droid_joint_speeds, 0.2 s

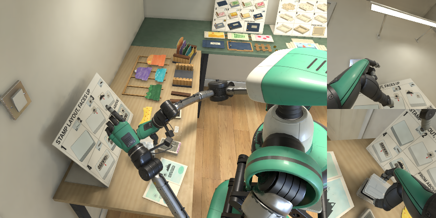R joints 79 13 -67 90 42 -75 35, 573 97 56, 1 -1 -100, 84 54 0, 56, tips 14 12 124, 23 82 125, 6 83 125, -10 43 56, -22 42 51. L joints 33 40 -10 116 30 -11 36, 637 179 285, 79 -56 -26, -38 -11 -92, 72, tips 15 12 123, 16 -106 123, 6 -43 74, -10 -40 66, -21 -39 60. Torso joints 145. Base. Camera 262 630 878, 28 -66 -70, -92 -39 0

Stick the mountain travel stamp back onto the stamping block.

[0.00, 0.00, 0.00, 0.00, 0.00, 0.00, 0.00, 0.57, 0.000, 0.000, 0.000, 0.000, 0.000, 0.000, 0.000, 0.000, 0.000, 0.000, 0.000, 0.000, 0.000, 0.000, 0.000, 0.00, 0.00, 0.00, 0.00, 0.00, 0.00, 0.00, 0.26, 0.000, 0.000, 0.000, 0.000, 0.000, 0.000, 0.000, 0.000, 0.000, 0.000, 0.000, 0.000, 0.000, 0.000, 0.000, 0.000, 0.000, 0.000, 0.00]
